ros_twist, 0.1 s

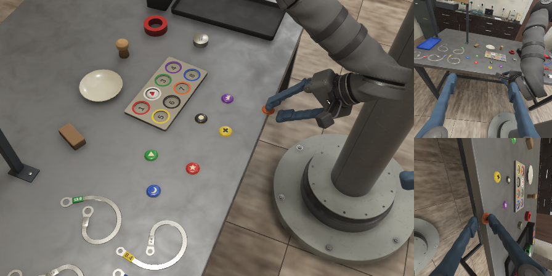R 394 -105 9, 35 -63 -69, 34 -61 72, 26. L 430 184 232, 41 -79 -46, -88 -47 1, 124. Camera 920 271 776, -37 -44 -82, -77 63 1

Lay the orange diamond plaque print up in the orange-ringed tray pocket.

right_twist: {linear: {x: 0.007, y: -0.008, z: 0.004}, angular: {x: -0.62, y: -0.41, z: -0.03}}
right_gripper: {position: 0.026}
left_twist: {linear: {x: 0.000, y: 0.000, z: 0.000}, angular: {x: 0.00, y: 0.00, z: 0.00}}
left_gripper: {position: 0.124}
